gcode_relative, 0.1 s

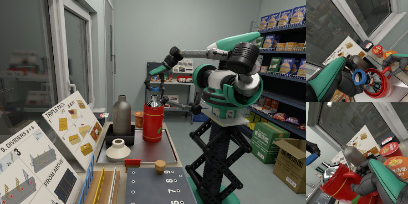R 465 -46 159, 12 98 -13, 99 -12 0, 27, tips 15 26 125, 21 67 125, 4 68 125, -13 68 122, -27 70 109. L 481 52 321, 1 0 -100, -94 35 -1, 42, tips 15 -17 125, 21 -75 126, 4 -74 125, -13 -68 122, -28 -70 109. Base. Camera 702 979 519, -22 -93 -28, -98 21 6

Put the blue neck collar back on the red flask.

T1 G91 G1 X0.0 Y0.0 Z0.0 A0.0 B0.0 C0.0 S26.8
T2 G91 G1 X-1.7 Y-1.3 Z-6.5 A0.0 B0.2 C-0.3 S27.1
T2 M100 (thumb) 0.1 -1.1 -0.4
